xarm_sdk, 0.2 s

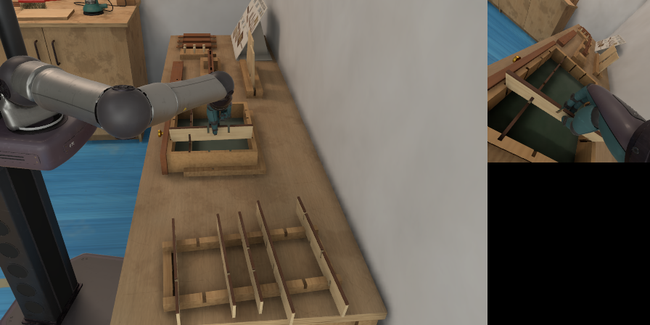R 456 272 101, 1 5 -100, -23 97 5, 1, tips 15 38 124, 24 54 125, 6 53 125, -10 40 63, -20 36 58. Base. Camera 669 -797 724, -9 82 -57, 99 13 2
arm.set_servo_cartesian([455.8, 272.0, 100.9, 177.4, 1.2, -166.6])
arm.set_gripper_position(7)
arm.move_thumb(14.9, 37.6, 123.7)
arm.move_index(23.5, 53.6, 124.7)
arm.move_middle(5.6, 53.3, 124.6)
arm.move_ring(-9.8, 40.0, 62.9)
arm.move_little(-19.5, 36.1, 58.2)
base.move(0.0, 0.0, 0.0)

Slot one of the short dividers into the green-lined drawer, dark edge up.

arm.set_servo_cartesian([455.6, 271.6, 95.6, 177.4, 1.2, -166.6])
arm.set_gripper_position(0)
arm.move_thumb(17.0, 54.6, 117.2)
arm.move_index(21.6, 45.0, 121.2)
arm.move_middle(5.2, 44.6, 119.9)
arm.move_ring(-10.0, 40.0, 63.0)
arm.move_little(-18.9, 36.1, 58.4)
base.move(-0.1, 0.0, 0.0)
